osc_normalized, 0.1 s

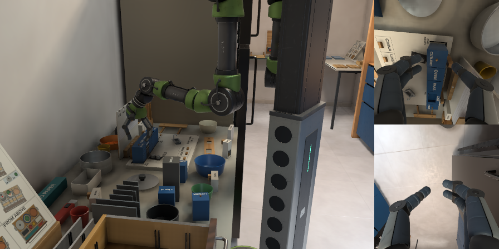R 172 -618 150, 0 0 -100, 88 48 0, 23, tips 0 -21 146, 12 20 147, -12 20 147. L 463 275 135, 0 -1 -100, 87 49 -1, 59, tips 0 39 146, 12 -38 147, -12 -38 147. Base. Camera -543 1169 640, 60 -73 -32, -77 -63 0

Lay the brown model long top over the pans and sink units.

[0.000, 0.000, 0.000, 0.000, 0.000, 0.000, 0.62, 0.000, 0.000, 0.000, 0.000, 0.000, 0.000, 0.000, 0.000, 0.000, -0.002, -0.001, -0.002, 0.000, 0.000, 0.000, 0.05, 0.000, 0.000, 0.000, 0.000, 0.000, 0.000, 0.000, 0.000, 0.000, 0.000, 0.000, 0.000]
